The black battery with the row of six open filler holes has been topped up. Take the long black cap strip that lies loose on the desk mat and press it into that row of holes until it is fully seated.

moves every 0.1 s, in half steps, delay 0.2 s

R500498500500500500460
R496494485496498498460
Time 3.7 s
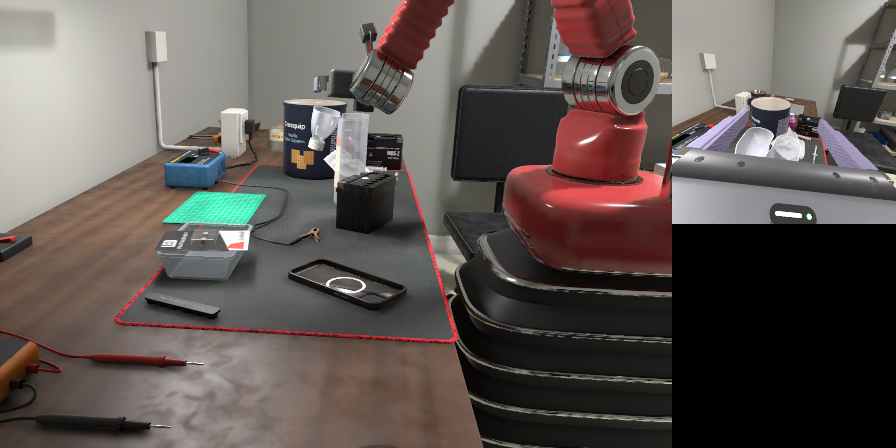C518 R512528545485512598599505514128

R487488461490494498460
R477484432484488497500
R467486410478484494460
R461490394476482491460
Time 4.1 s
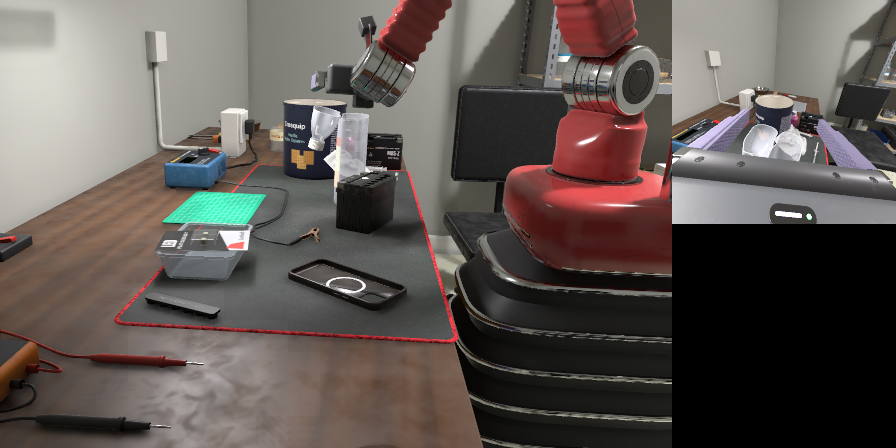C518 R510526539483516597598505517122

R458494390476482489460
R458498390476480489460
R460502391477480487460
R459506388477478487462
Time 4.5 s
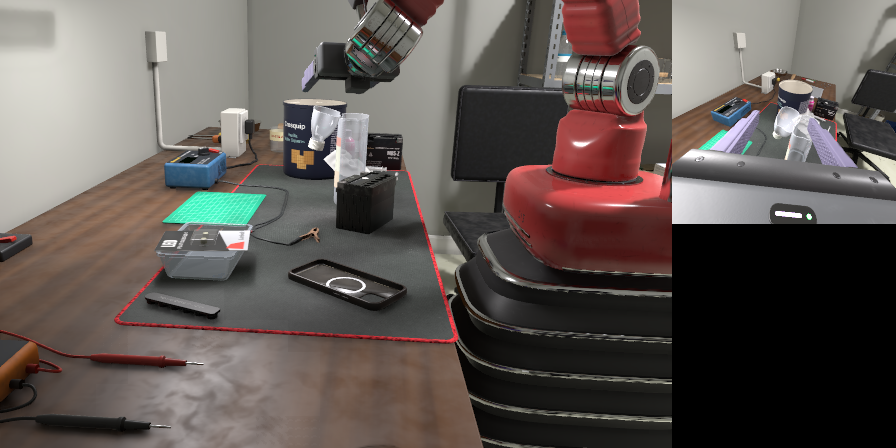C518 R501525517472534590596502529086

R459510388478478485500
R458514390480478486500
R458518390480476486500
R458520390480476486500
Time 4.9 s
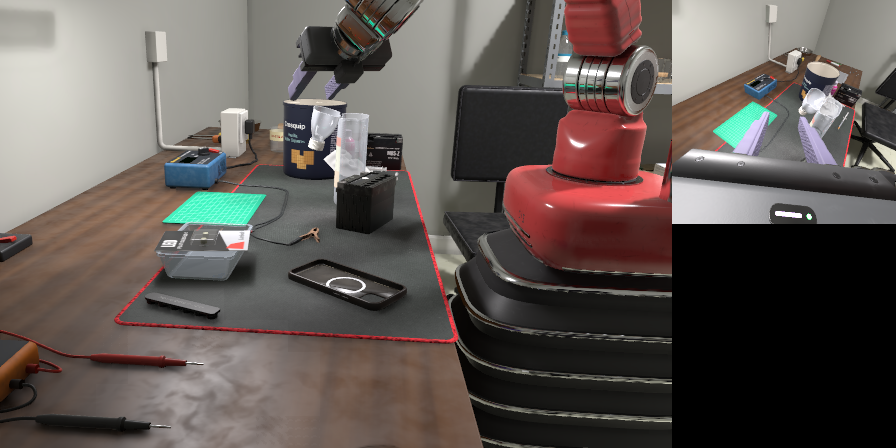C518 R492527493464551578590498543050

R458522390482476487500
R458526392484476488500
R459530393484474486500
R459536393484474486500
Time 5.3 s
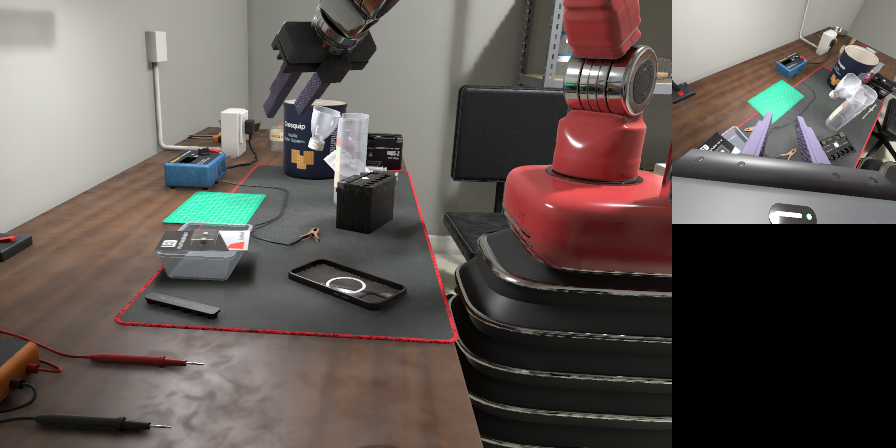C518 R483532469457564564581496558044

R461540394484474488500
R460544396485474489500
R462546396487474490500
R462554401486476491500
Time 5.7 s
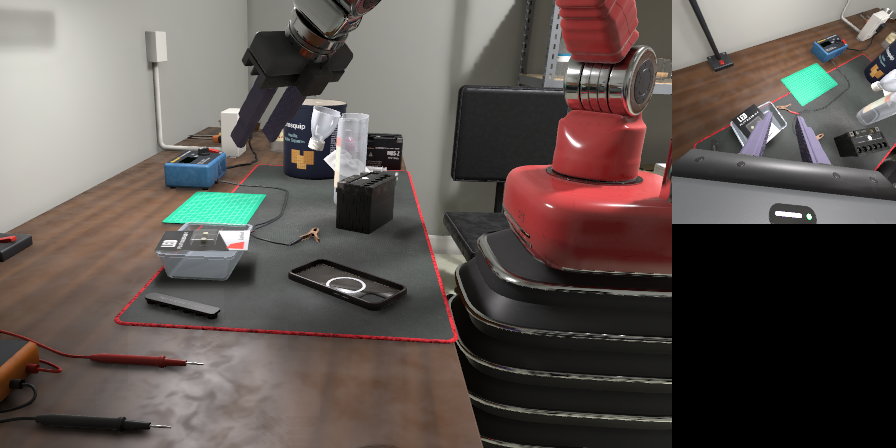C518 R475540446454575548569496573044

R465560404486476491500
R466568411489474490500
R468576417489474490500
R474574433491478491500
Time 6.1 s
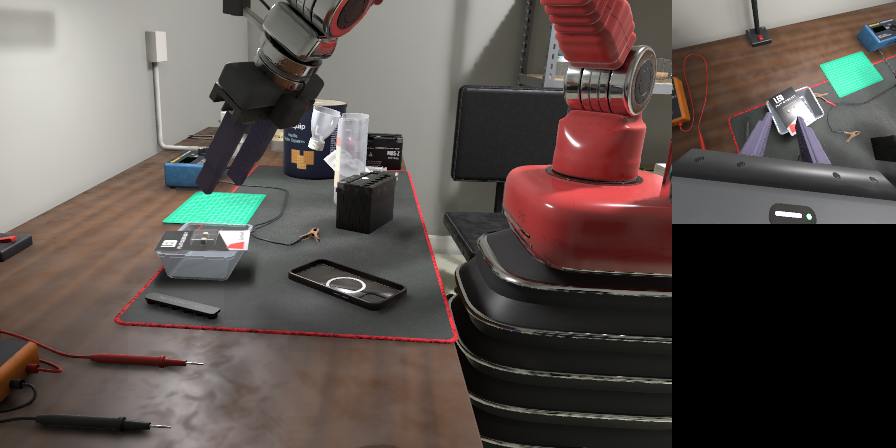C518 R467551425453582533554498584044

R482564454494484495500
R488546474495488496500
R494526489
R495510496
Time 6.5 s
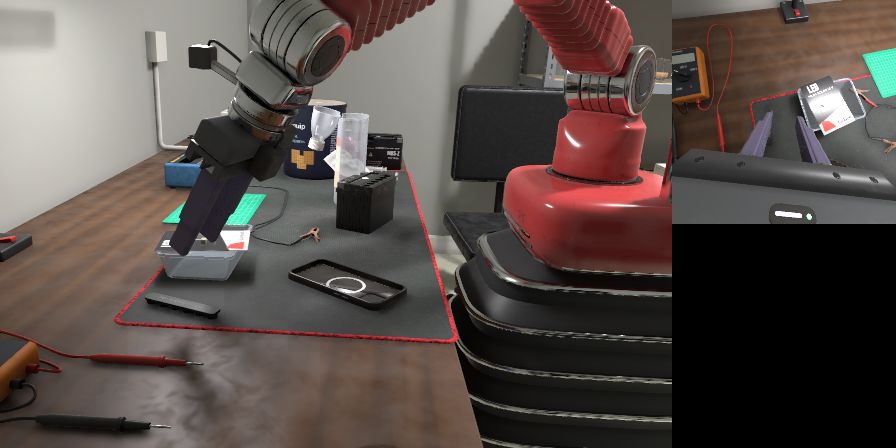C518 R462566412454586522542499591044

hold
hold
hold
R502498501
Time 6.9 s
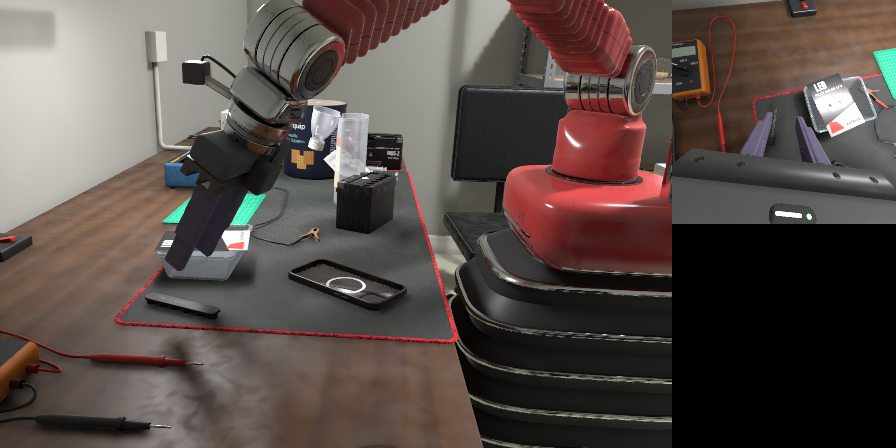C518 R462569411454587520540500592044

hold
hold
hold
hold
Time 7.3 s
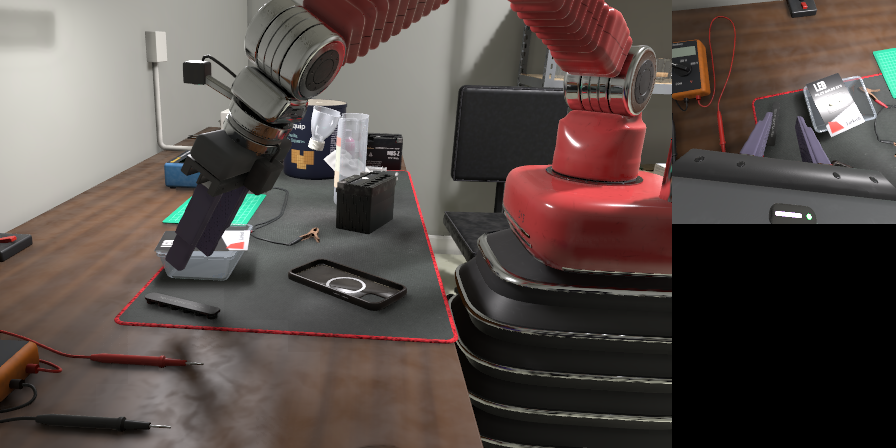C518 R462569411454587520540500592044

hold
R502496501
R502494501
hold
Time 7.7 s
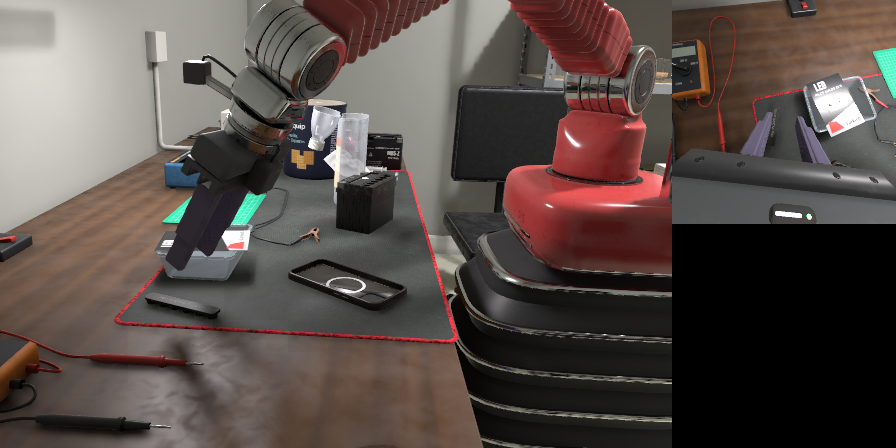C518 R462569411454587520540500592044

hold
R501500498500498500488
R496508494
R492518489
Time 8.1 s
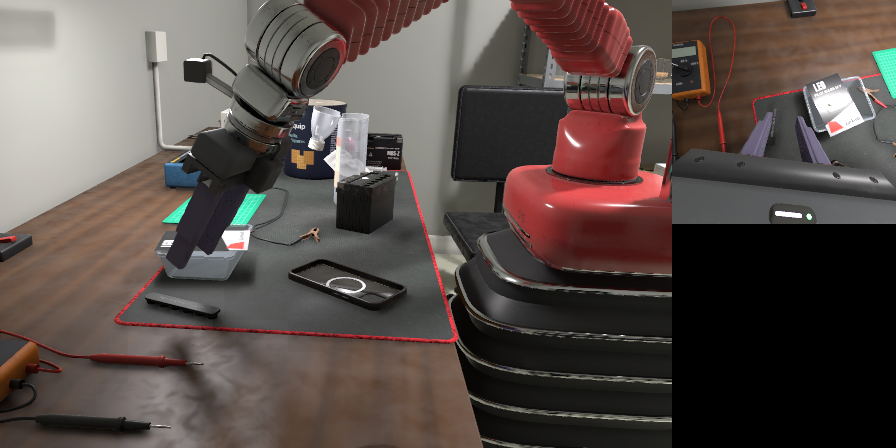C518 R462568411454587520540500592044

R489528486
R489530486
R490534489
R489532490
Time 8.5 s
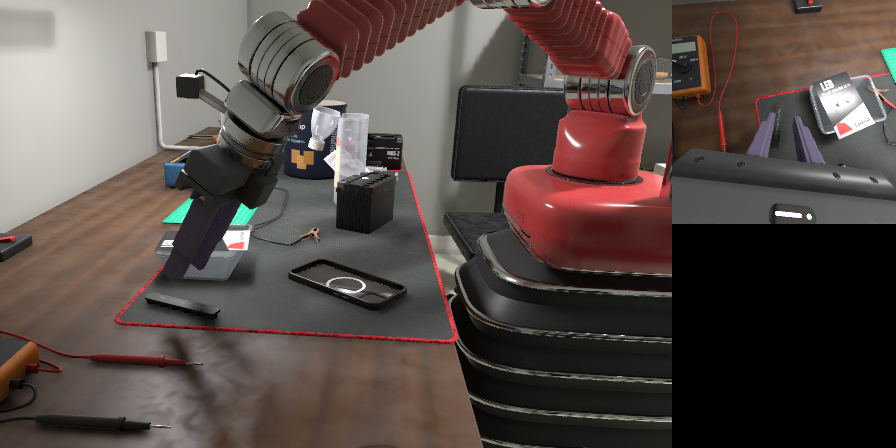C518 R460573408454587520539500592031

R492526494
R495518497
R497510501
R499504502
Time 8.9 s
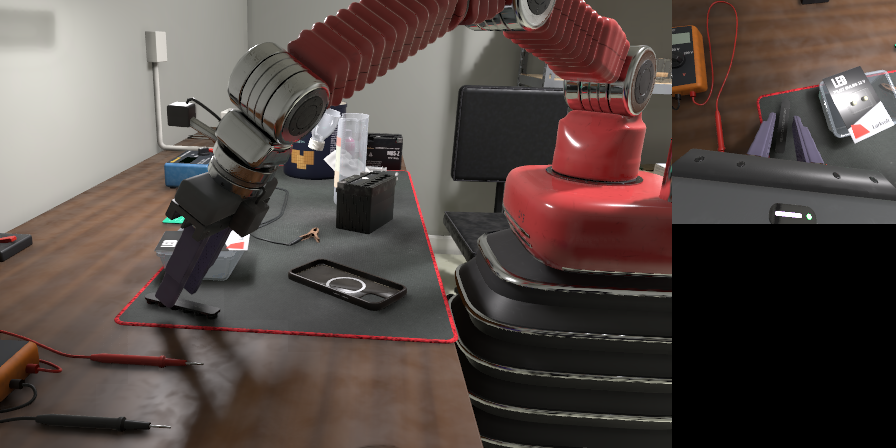C518 R458580407454587520539500592032

hold
hold
R500496500500500500468
hold
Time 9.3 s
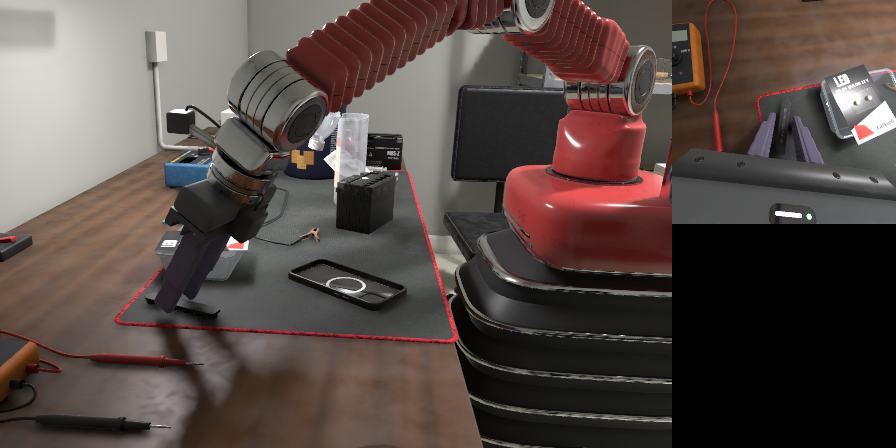C518 R458581407454587520539500592032

R500498500
hold
hold
hold
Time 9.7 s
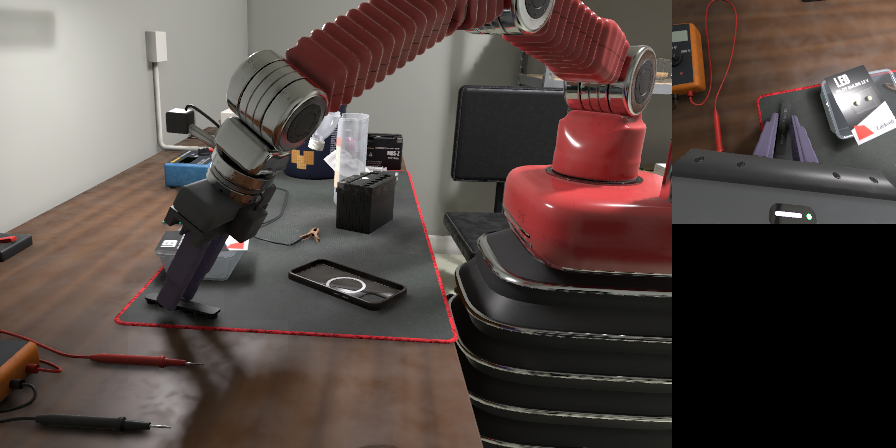C518 R458581407454587520539500592018

hold
hold
R503472504499500502500
R506448507499498502500
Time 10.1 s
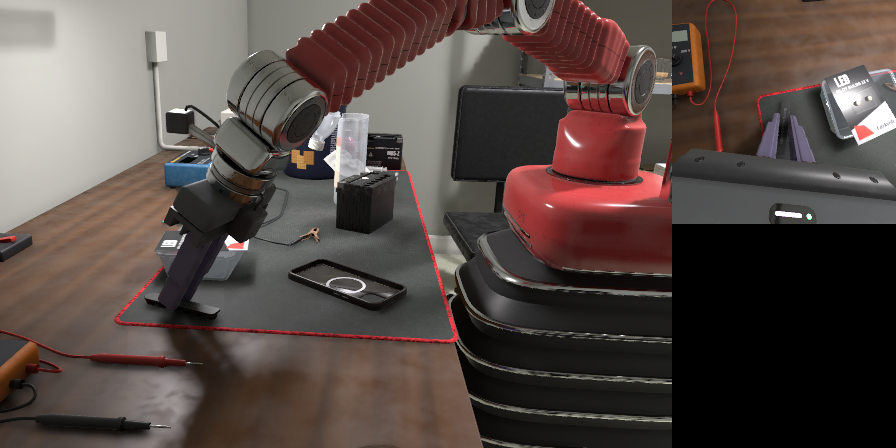C518 R458581407454587520539500592017

R512430512504486506500
R518432519510476511500
R525432527512470512500
R530440534513468510500
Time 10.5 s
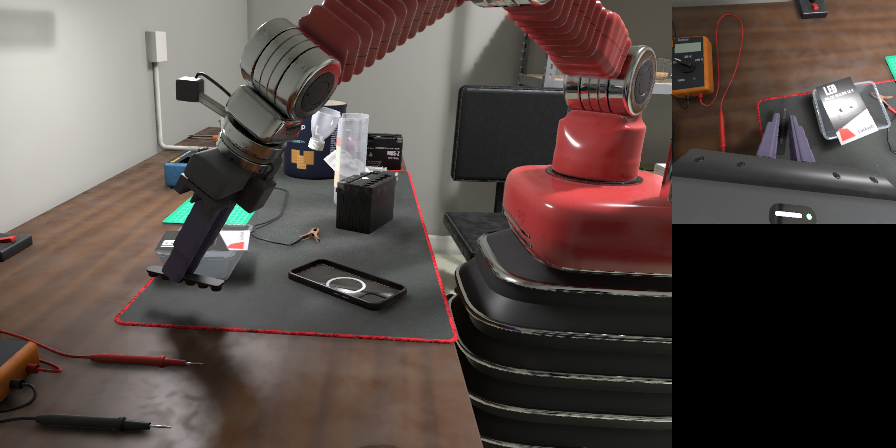C518 R459571409450584518533500594017

R534446540513466510500
R539452545512466508500
R543458551511466505500
R545462554511466505500
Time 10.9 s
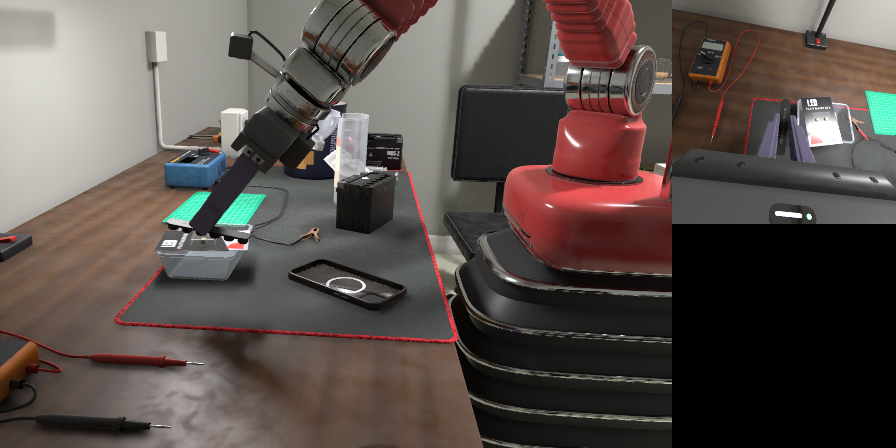C518 R466559416439578511509493599017

R546466557509464504500
R549470560507464503500
R552474564507464503500
R555478567508464502500
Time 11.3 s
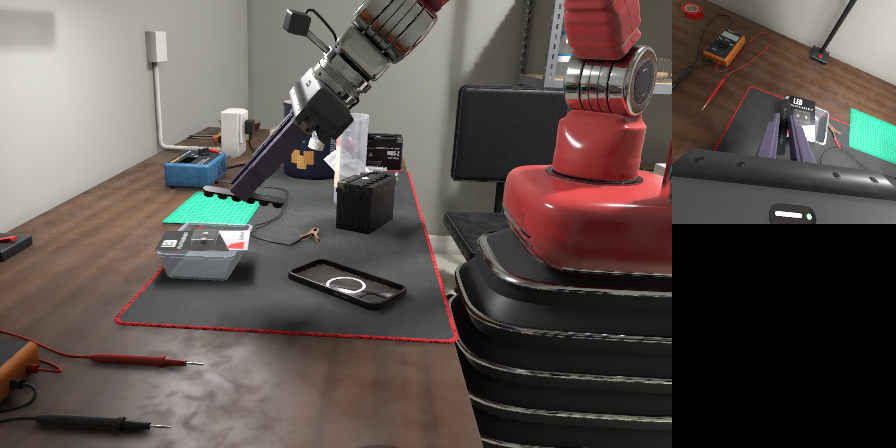C518 R475551428434575499483486598017

R557482571506464501500
R560484574504464500500
R565488579504464497500
R566492581503466495500
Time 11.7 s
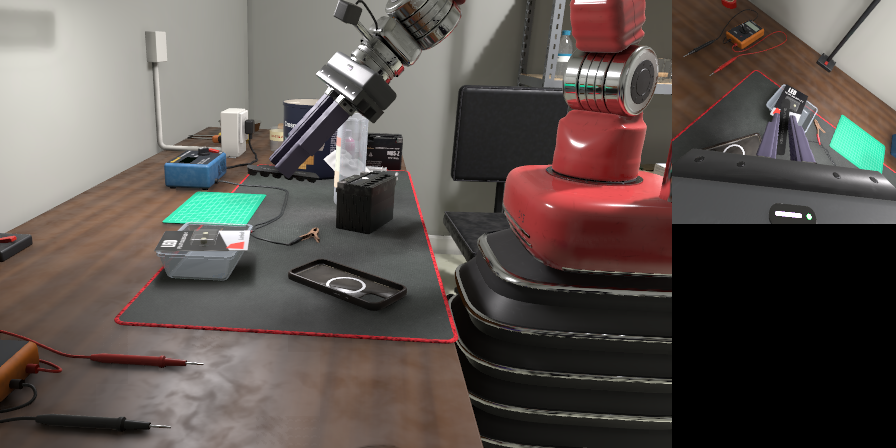C518 R487547443435574485457481588017

R567496584503466495500
R567502584503468495500
R567508584503470493500
R569512585503472488500
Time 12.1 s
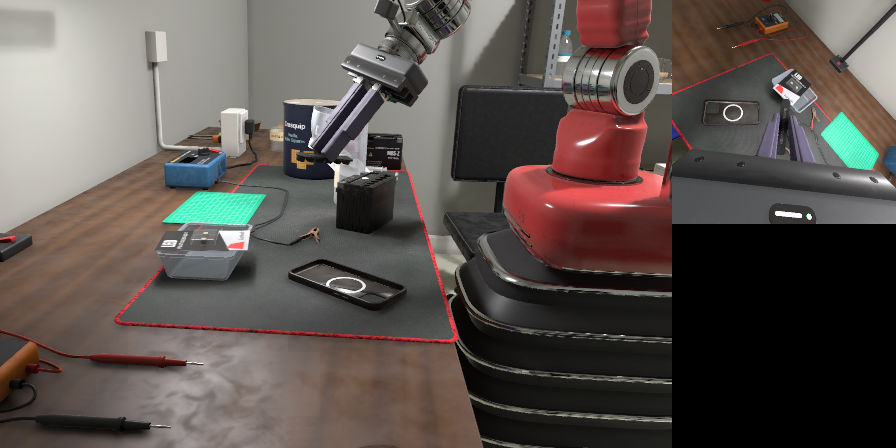C518 R502545460443576470436481574017

R568516587504474486500
R568520587503476484500
R566526586502476481500
R563532582503476479500
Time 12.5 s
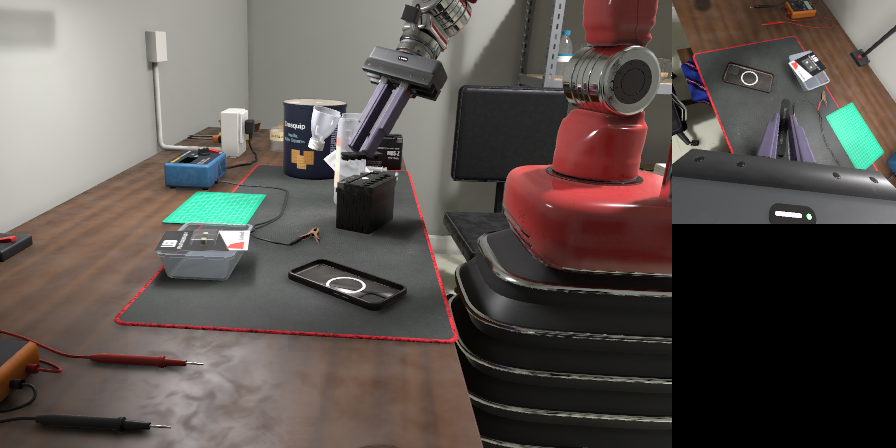C518 R517547478456580460420486559017

R548532568502484481500
R534528551501494483500
R519520531
R508512515503502495500
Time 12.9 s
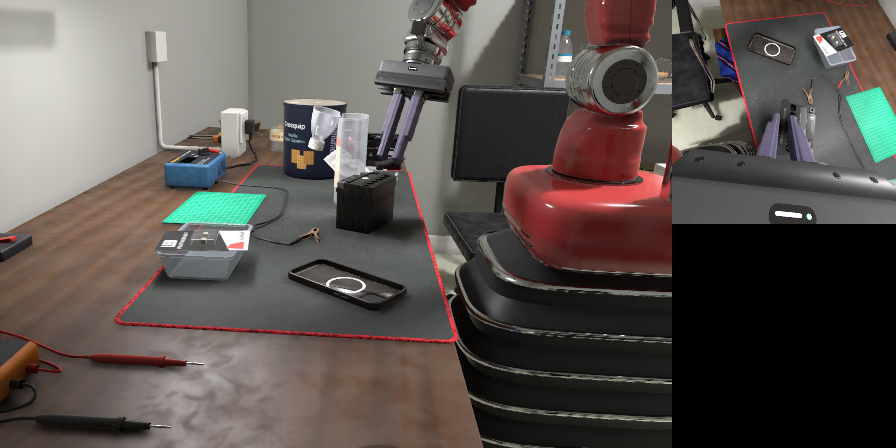C518 R529554494473585455412497547017

hold
R499498502
hold
hold
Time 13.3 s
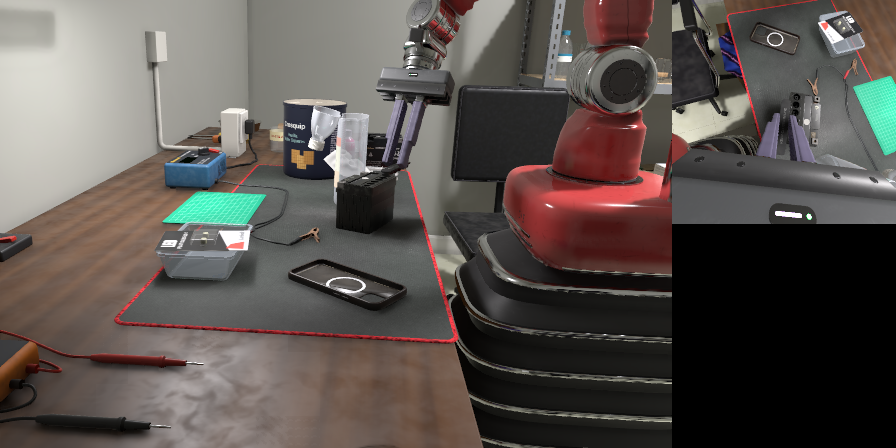C518 R531556497476587456412500547017

hold
hold
hold
R488500497
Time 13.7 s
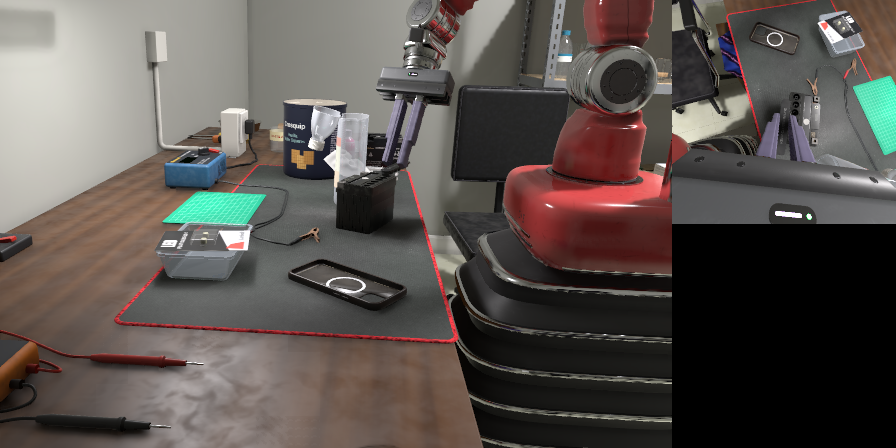C518 R531556497476587456412500547017

R475502493
R467506489
R466508488500498500500
R476508491
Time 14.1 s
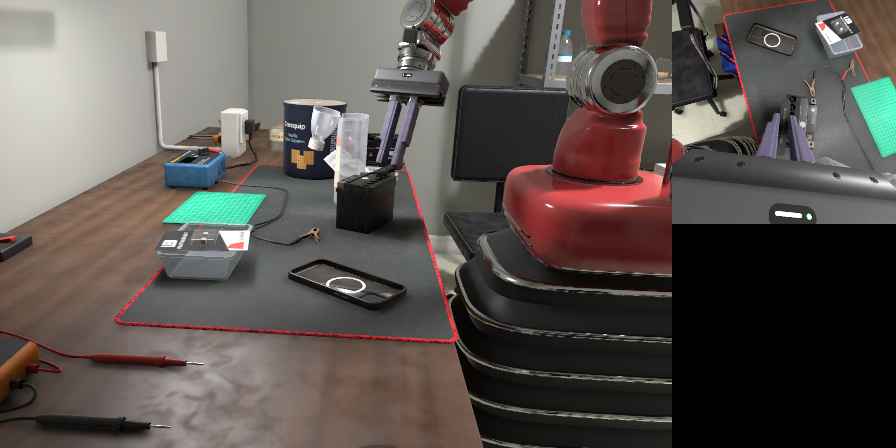C518 R527557496476587456412500547017

R487508494
R495506497
R498504499
R500504500
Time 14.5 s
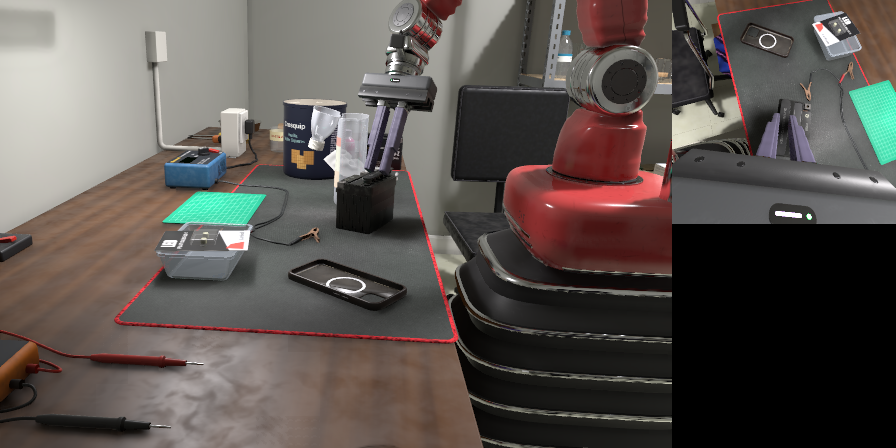C518 R523559494477587456411500547017

R502506501
R502506501
R500506500
R500504500
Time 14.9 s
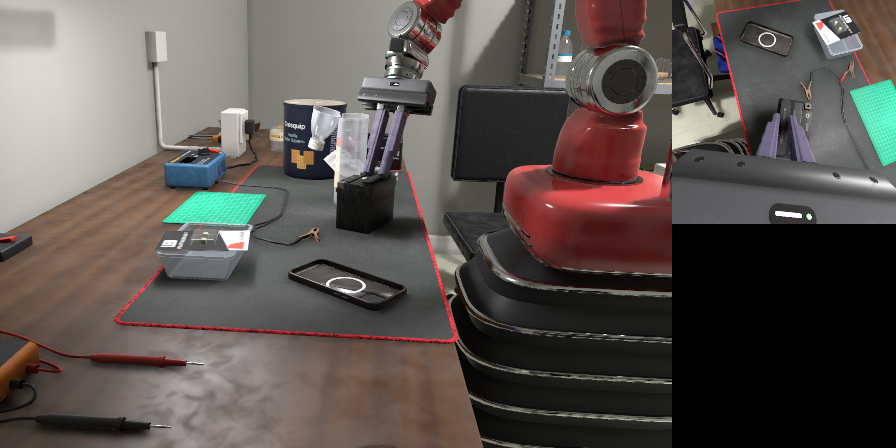C518 R523561494477587456411500547017

hold
hold
R500500500500500500510
R500500500500500500507
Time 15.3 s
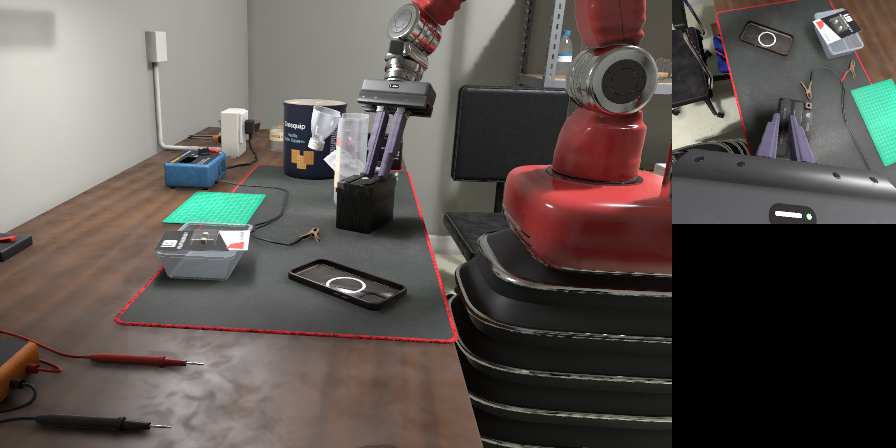C518 R523561494477587456412500547017

hold
hold
R499494502
R501486498
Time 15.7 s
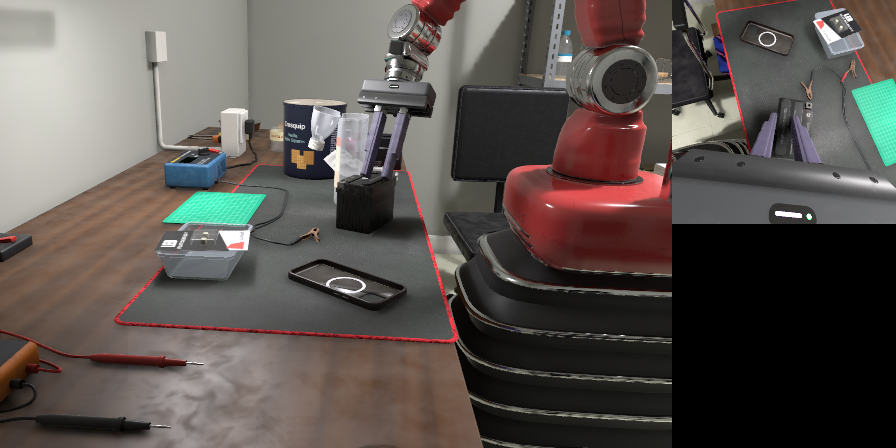C518 R523562494477587456412500547025

R501484498
hold
R500494500
hold
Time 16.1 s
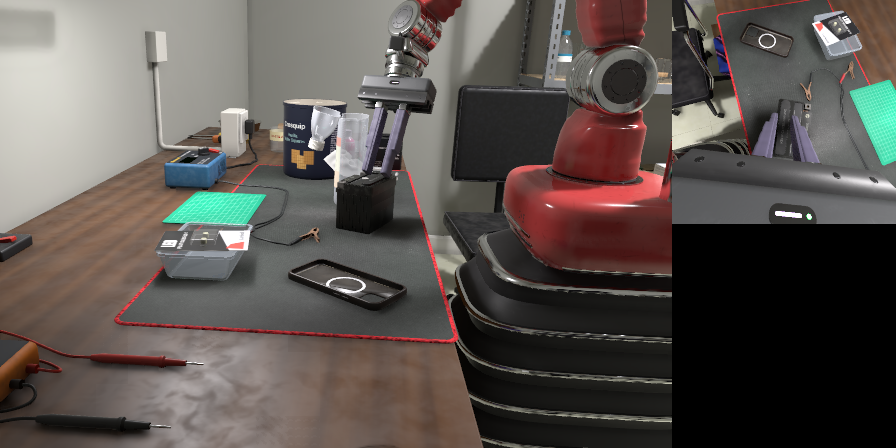C518 R523560494477587456412500547024

hold
R502498501500500500476
hold
hold
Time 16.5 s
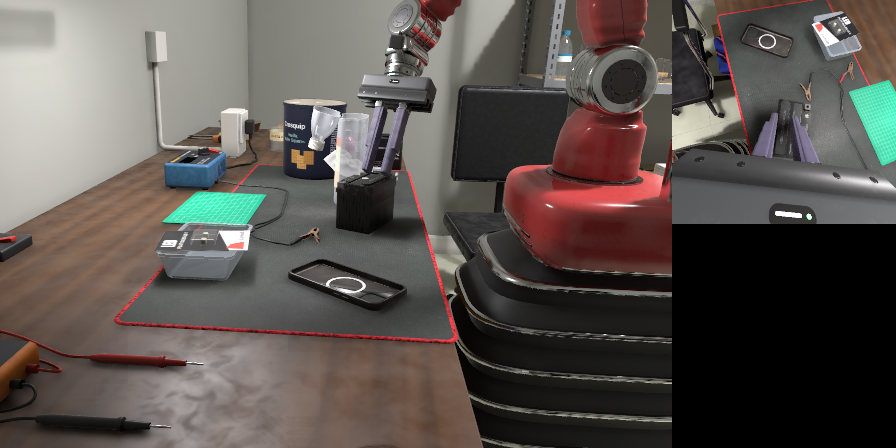C518 R523559494477587456412500547024

R500498500
hold
hold
hold
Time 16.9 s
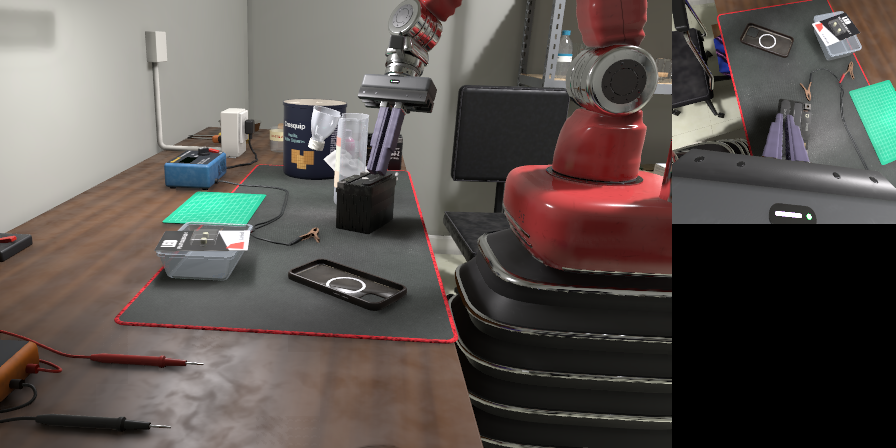C518 R523559494477587456412500547002

hold
R500500500
R500506500
R500514500
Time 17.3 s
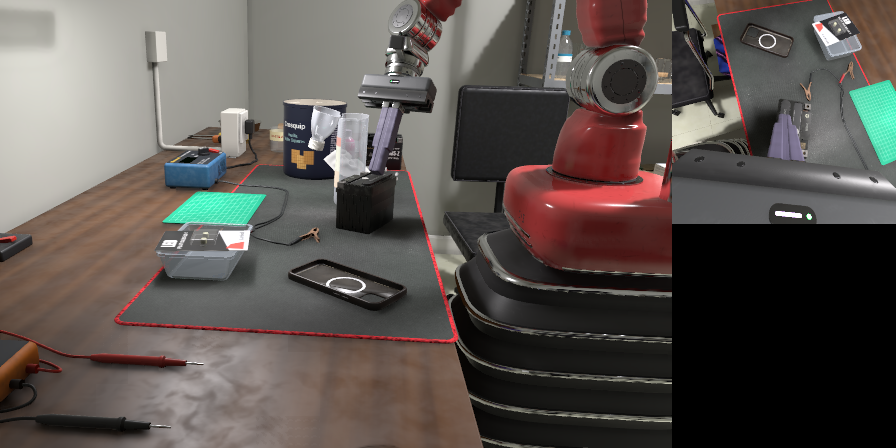C518 R523559494477587456412500547000

R500518500
R500522500
R500530500
R501532498
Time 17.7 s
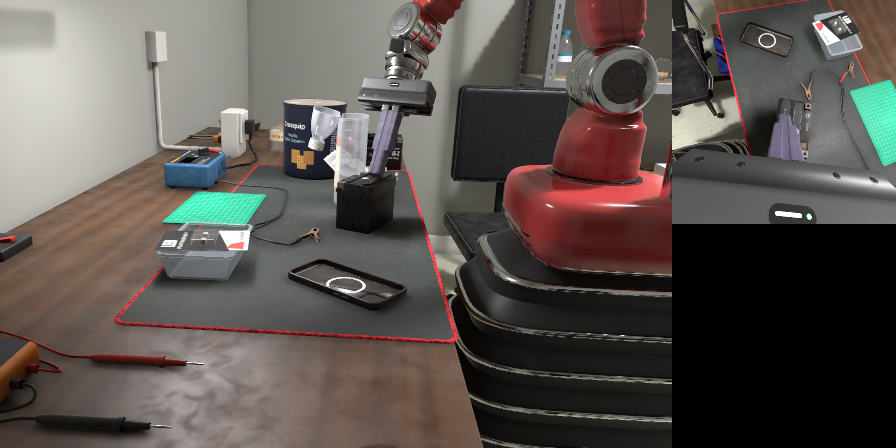C518 R523561494477586455412500547000

hold
R501532498503500499500
hold
R501524498
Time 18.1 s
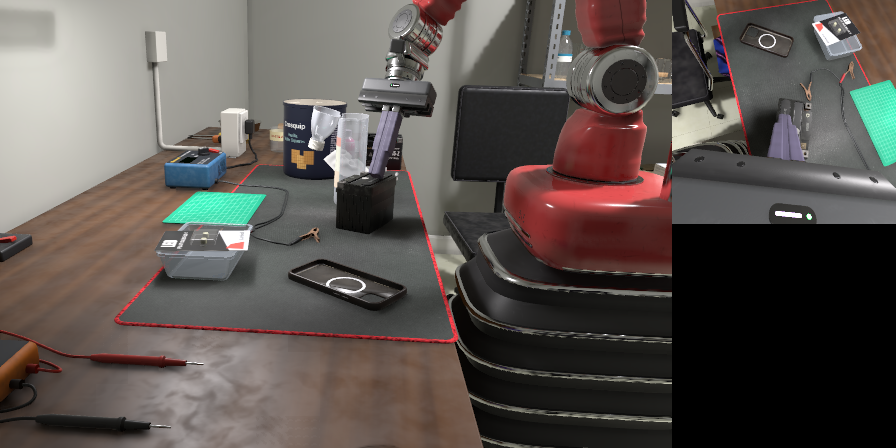C518 R523561494476586455412500547000

R501510498
R501494498
R501476498
R500470500
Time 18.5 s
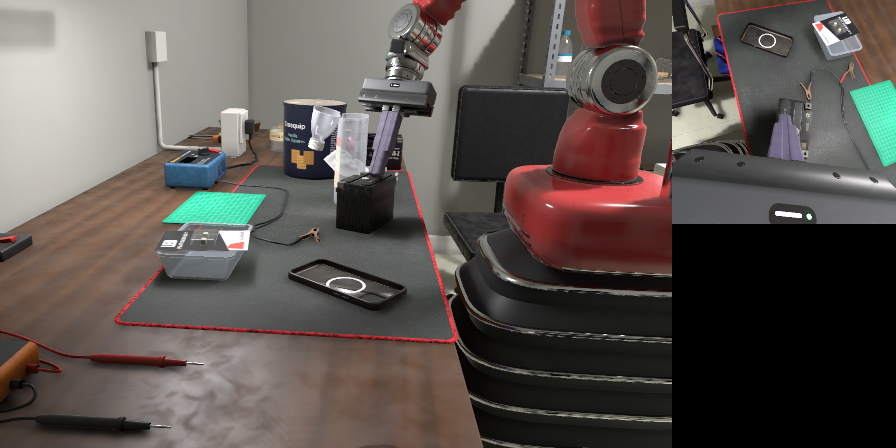C518 R523561494476586455411500547000

hold
R500494500
hold
hold
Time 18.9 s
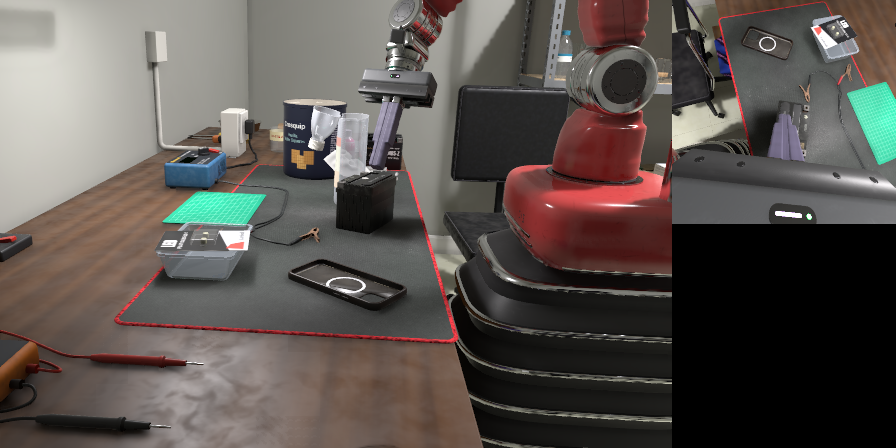C518 R523557494477587456412500547000

R503472504500500500540
R503446508500500500540
R505430509500500500540
R507432510500500500540
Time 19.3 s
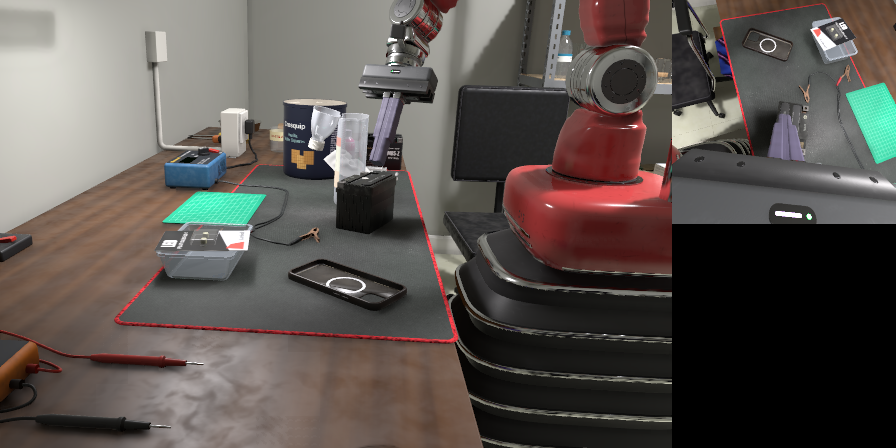C518 R523553494477587456412500547000

R506448507500500500540
R503470504500500500540
R499486502500500500540
R500494500500500500540
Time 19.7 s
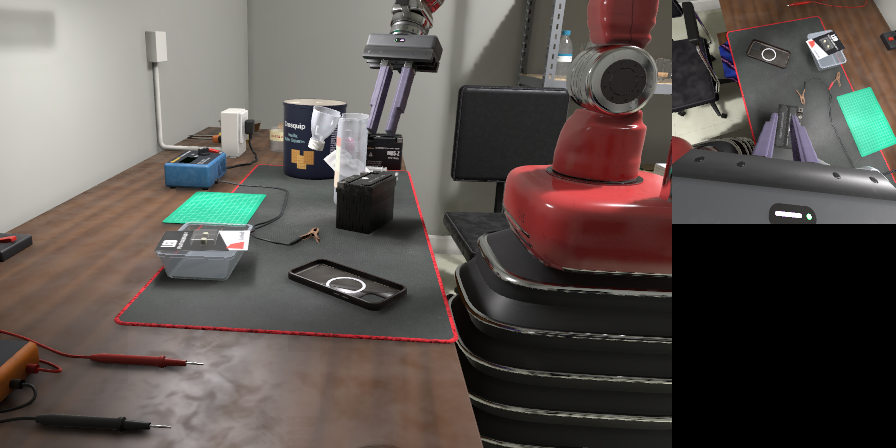C518 R524541496477587456412500547028

R500498500500500500540
R500498500500500500539
R500498500
hold
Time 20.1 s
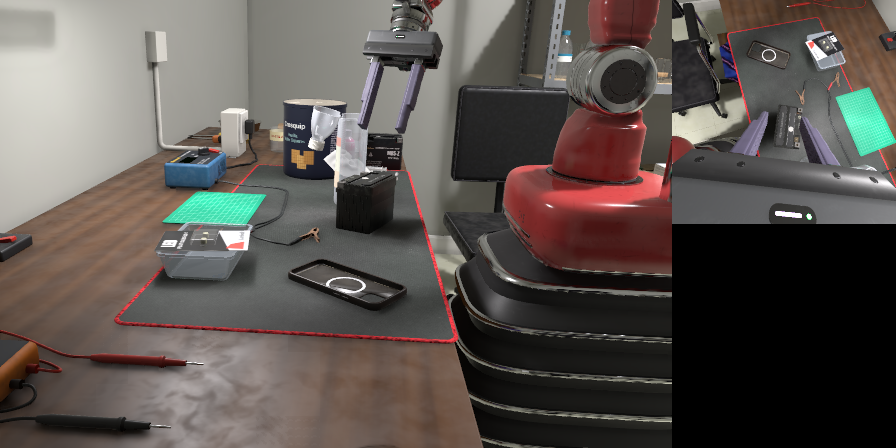C518 R524541496476587456412500547064

hold
hold
hold
hold
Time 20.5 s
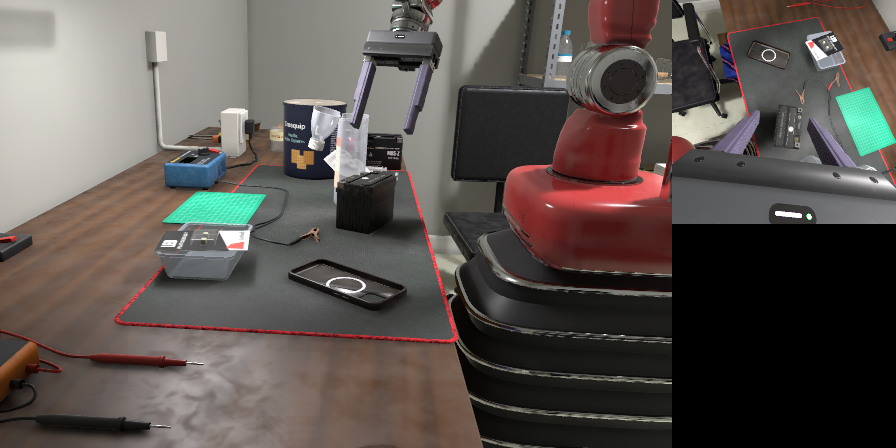C518 R524541496476587456412500547089

hold
hold
hold
hold
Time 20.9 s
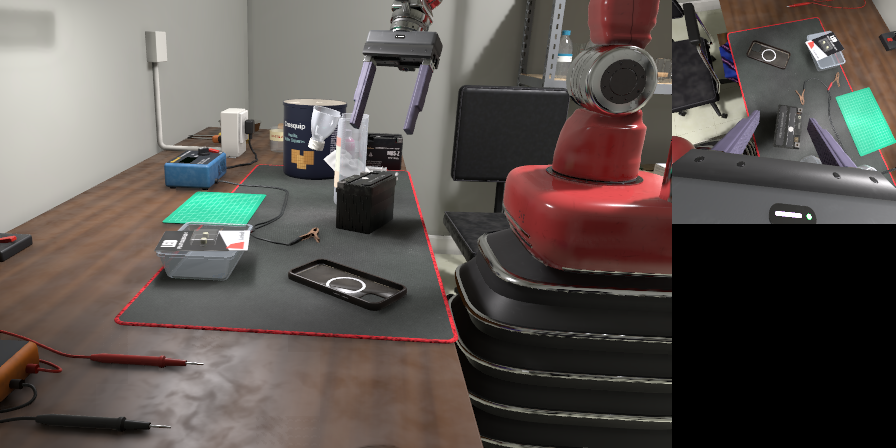C518 R524541496476587456412500547089

hold
hold
hold
hold
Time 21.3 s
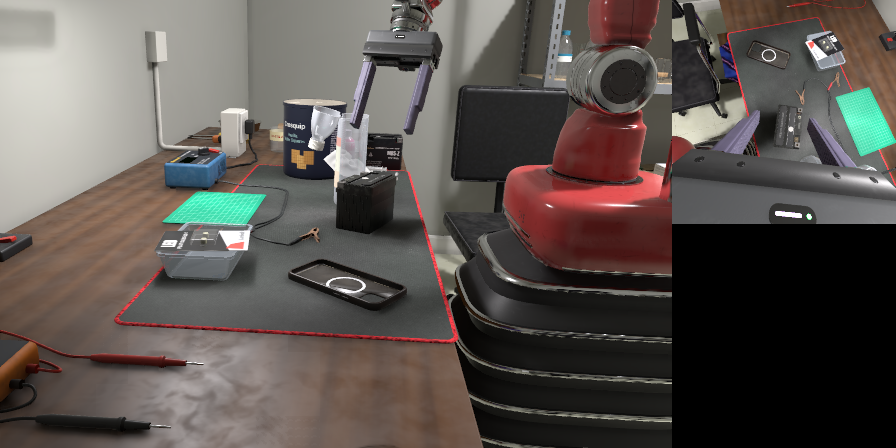C518 R524541496476587456412500547089

done
